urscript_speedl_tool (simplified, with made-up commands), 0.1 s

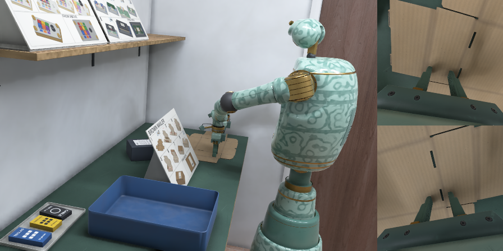R 250 664 2090, -2 100 0, 20 0 98, 40. L 196 664 1834, -1 100 0, 20 0 98, 40. Base. Camera 1499, 2 27 96, 100 -8 0

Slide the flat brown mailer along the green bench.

right: speedl(in_tool([0.000, 0.000, 0.000, 0.00, 0.00, 0.00]), a=5)
right: rq_move(163)
left: speedl(in_tool([0.002, 0.001, 0.005, 0.00, 0.00, 0.00]), a=5)
left: rq_move(162)
set_base([0.000, 0.000, 0.00])
